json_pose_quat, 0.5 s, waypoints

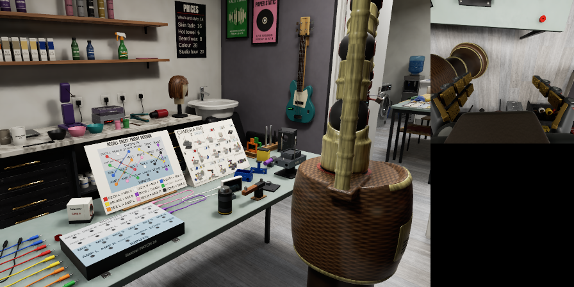R 134 -499 256, 0 0 -100, 0 -100 0, 132. Base. Camera -309 1106 629, 62 -73 -27, -76 -65 -1
{"arm": {"position": [0.134, -0.499, 0.256], "rotation": [0.001, -1.000, 0.000, 0.001], "gripper": 0.132}, "base": [0.000, 0.000, 0.000]}

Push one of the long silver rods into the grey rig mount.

{"arm": {"position": [0.134, -0.499, 0.207]}}
